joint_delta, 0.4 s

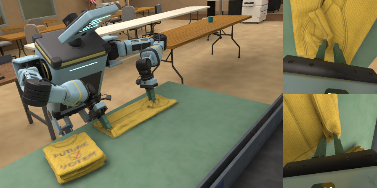R joints 125 19 -118 134 -142 89 34, 429 -69 829, 66 1 -75, 75 1 66, 22. L joints 123 71 -106 140 -111 77 -18, 380 286 834, 20 1 -98, -98 0 -20, 22. Torso joints 363. Base. Camera 1345 -589 1453, -70 58 -41, 67 74 -10

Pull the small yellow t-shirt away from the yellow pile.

R508506521518539502496500 L514497513493569526482500
